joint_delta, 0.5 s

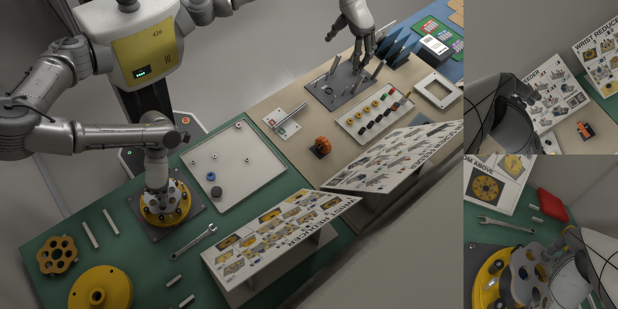R joints 111 58 -108 121 -107 83 -60, 523 -209 91, -4 -7 -100, 81 -59 1, 46, tips 12 11 134, 19 96 136, 7 49 68, -11 47 60. L joints 80 83 -34 110 88 -97 46, 591 382 405, 0 0 -100, -100 0 0, 104, tips 9 10 133, 25 -112 135, 7 -113 135, -11 -113 131. Torso joints 646. Base. Camera 915 -279 1025, -35 31 -88, 60 80 4

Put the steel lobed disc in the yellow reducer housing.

R488490497508485504527485t505545488i502449487m500500500r500499500 L500501500501500500500500 B500500500
